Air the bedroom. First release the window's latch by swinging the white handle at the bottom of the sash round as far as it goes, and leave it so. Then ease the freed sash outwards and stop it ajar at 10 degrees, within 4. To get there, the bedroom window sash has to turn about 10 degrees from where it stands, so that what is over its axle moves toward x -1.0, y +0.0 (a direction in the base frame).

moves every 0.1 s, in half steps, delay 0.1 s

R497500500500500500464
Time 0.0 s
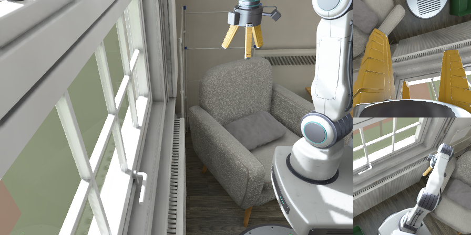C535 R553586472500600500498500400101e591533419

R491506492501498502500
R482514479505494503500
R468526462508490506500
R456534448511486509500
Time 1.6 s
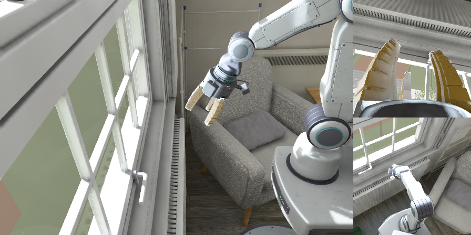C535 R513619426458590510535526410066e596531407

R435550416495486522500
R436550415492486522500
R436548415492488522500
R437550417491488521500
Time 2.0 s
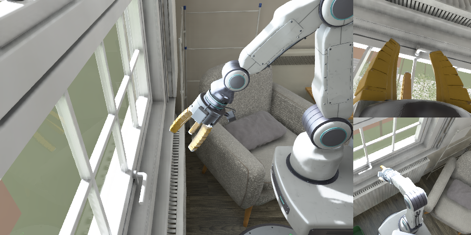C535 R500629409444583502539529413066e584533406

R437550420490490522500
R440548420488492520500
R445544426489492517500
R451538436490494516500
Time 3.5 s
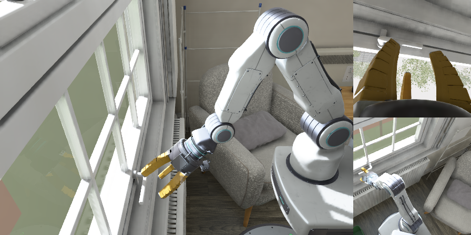C535 R479646383427567487541528413066e553546397

hold
R498502501
R493518504499500508500
R487536503499500517500
R477550504498498523500
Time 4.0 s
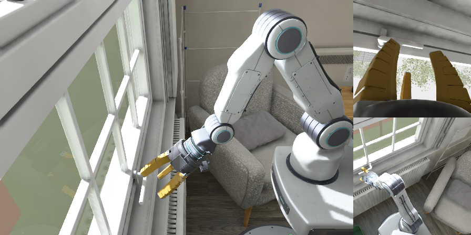C535 R478647384425565487541529413066e551547397

R467550502499498527500
R460546500499498527500
R461538497499498524460
R465526496500498518460
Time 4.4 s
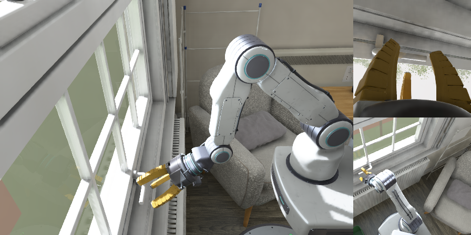C535 R472657383415551486536536414066e537561395

R475516498499500511460
R487506500500500506500
R496502501500500503460
R501500502500500500460
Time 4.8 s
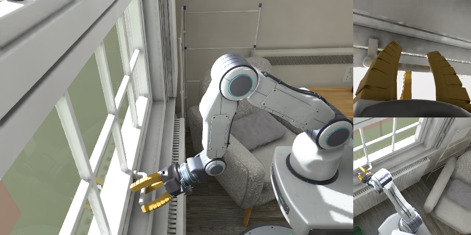C535 R466662383411543485533539414053e530570394

hold
hold
hold
hold
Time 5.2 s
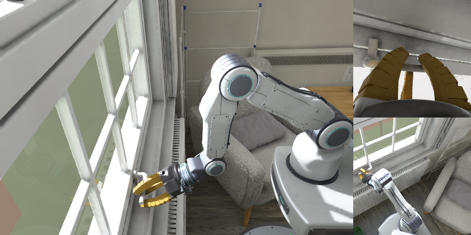C535 R466661383411542485533539414020e530570394

hold
R504496502493504498500
R504490502485508497496
R503480503476512497500
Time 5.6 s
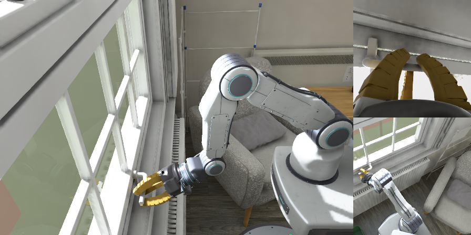C535 R466661383411543485532537413016e531570394

R501472504469514495500
R501468507466518494500
R501468510466518494500
R499470511466518494500
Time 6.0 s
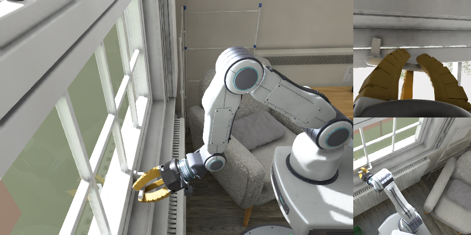C535 R466656383411543485524518405016e534565394

R499470514466518497500
R500472516466520497500
R500474518468518496500
R501476520469518495507
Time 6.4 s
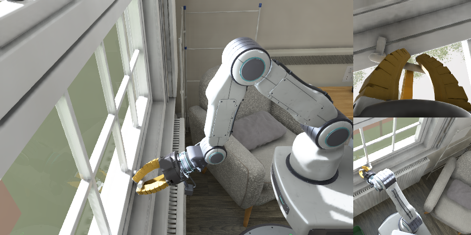C535 R466651385410542487512493401016e537561396

R501478523469518495500
R502480524471518496500
R502482524469518497500
R504484526469520497500
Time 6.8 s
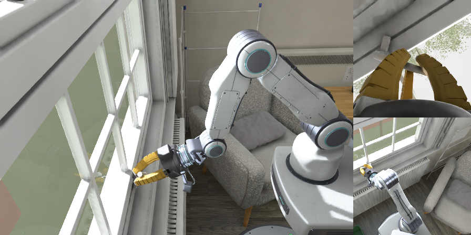C535 R466646388410543489498470405015e540557398

R502484527468520496500
R502488527469520495500
R504490526471518496500
R505490527469520497500
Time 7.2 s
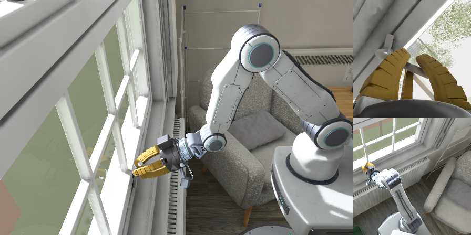C535 R465643392410542492484448416016e542555400

R503492529469520497500
R503494529471520496500
R504496526472518498500
R505498525475516498500
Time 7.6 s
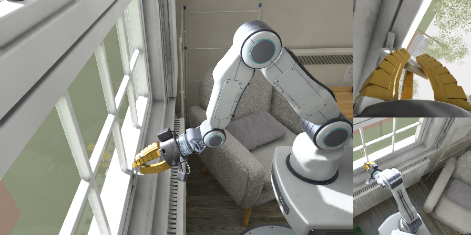C535 R465642397410542495472431433016e543554402

R505500522477514498500
R504500517483510499500
R504502515489508499500
R505502512
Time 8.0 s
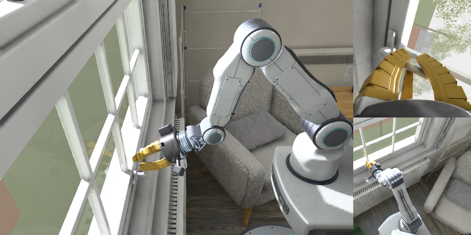C535 R465641400409542497466421449016e544553403

hold
hold
R504502507502500499529
hold
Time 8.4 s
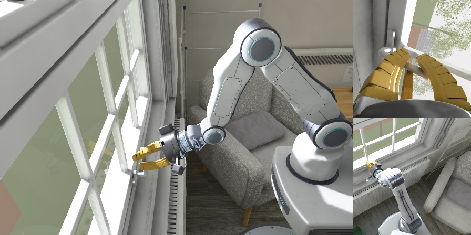C535 R465641401409542497465420452016e544553404

hold
hold
hold
hold
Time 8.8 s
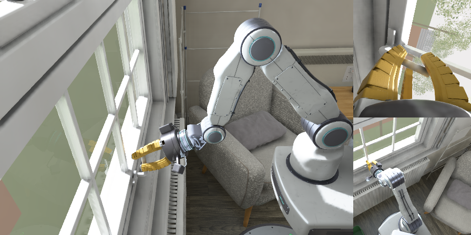C535 R466641402409542498464420452038e544553404

hold
hold
R514500498
R537498495500498500500
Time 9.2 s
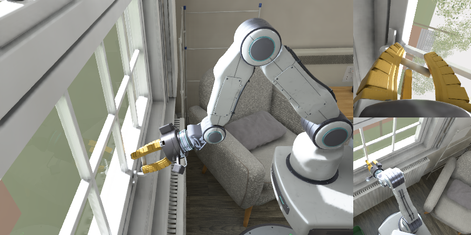C535 R466641401409542497464420451046e544553404

R558502501499500498460
R568512516499502496460
R554526536500508497460
R524538556501512502500
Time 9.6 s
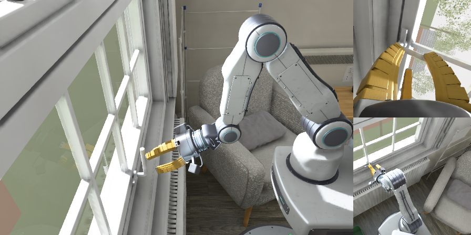C535 R478643403410544498462421452046e546551404

R492548567500514503500
R467550567500516503460
R451546560500512500500
R436540549500510500500
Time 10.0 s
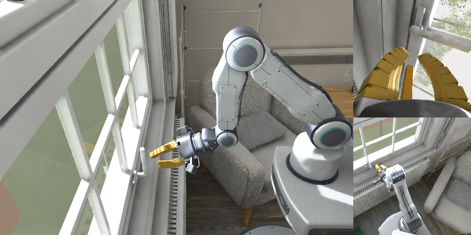C535 R476653415410542507459420456020e538559410

R435530534
R446518520
R457506508
R463500503
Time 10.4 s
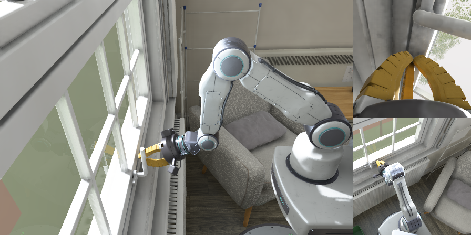C535 R463658421410542510458420457001e532567413

R464498501
R453498500
R446498501
R446496501
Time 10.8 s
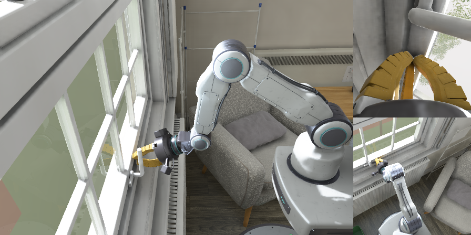C535 R458659421410543510457420457001e531569413

R446494501501498502500
R446494501
R446494501
R446494501
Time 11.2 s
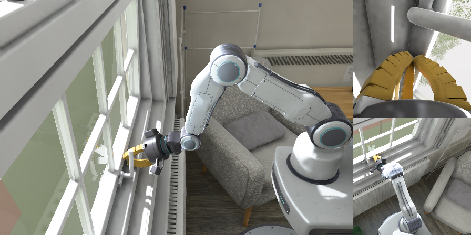C535 R450659421410543510457420457001e529571413

R448494500
R450494500
R456494501
R463494500
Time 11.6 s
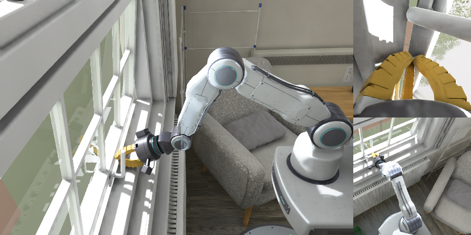C535 R443659422410543509458420457001e527574413

R472496500
R477496501
hold
hold
R503490497500500497500
